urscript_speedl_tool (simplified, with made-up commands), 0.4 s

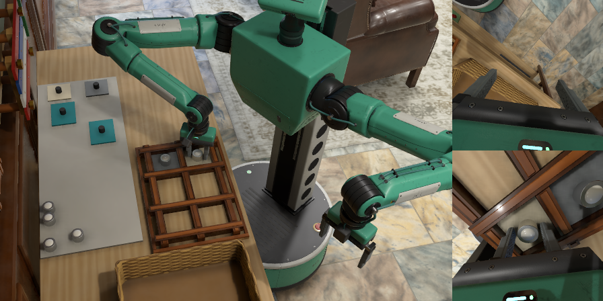R -31 1372 1235, -1 100 0, -98 -1 20, 46. L 341 1135 729, 0 100 0, 70 0 -72, 110. Base. Camera 2195, 4 74 67, 100 -5 0

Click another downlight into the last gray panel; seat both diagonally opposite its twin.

right: speedl(in_tool([0.022, 0.031, -0.096, 0.00, 0.00, 0.24]), a=5)
right: rq_move(148)
left: speedl(in_tool([0.000, 0.000, 0.000, 0.00, 0.00, 0.00]), a=5)
left: rq_move(0)
set_base([0.000, 0.000, 0.000])
